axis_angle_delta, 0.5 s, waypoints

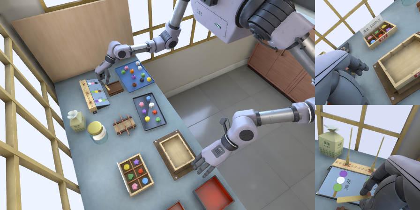R 552 -274 870, 15 35 -92, 98 -16 10, 0, tips 14 37 124, 21 54 126, 5 44 65, -12 41 58, -27 39 53. L 307 399 907, 0 0 -100, -100 0 0, 96, tips 15 12 123, 26 -105 124, 5 -106 125, -16 -106 122, -40 -102 103. Base. Camera 598 536 1654, -26 -53 -81, -88 47 -2

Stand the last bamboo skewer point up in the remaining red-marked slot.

right position: 2.5 -3.1 2.0; rotation: -0.61 -0.57 0.56 33.3; thumb: 0.3 1.0 -0.3; index: -0.1 -1.0 -0.4; middle: 0.0 0.1 -0.3; ring: 0.0 0.1 -0.2; little: 0.0 0.1 -0.2
left position: 0.0 0.0 0.0
